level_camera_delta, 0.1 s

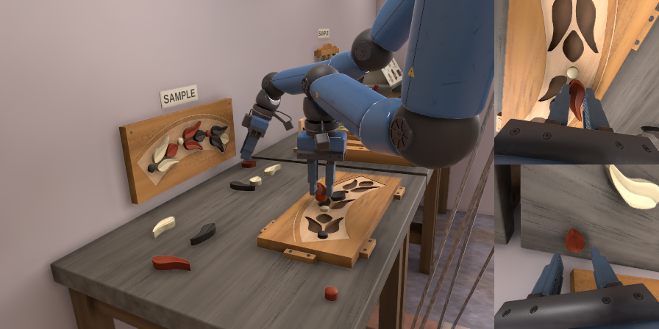R -27 323 1158, -44 90 -1, 3 0 -100, 46. L 138 309 785, -1 100 4, -93 -3 35, 24. Base. Camera 366, -2 30 96, 100 7 0

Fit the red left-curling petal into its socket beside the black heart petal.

R500500500 L505503507497513499476 B500500500
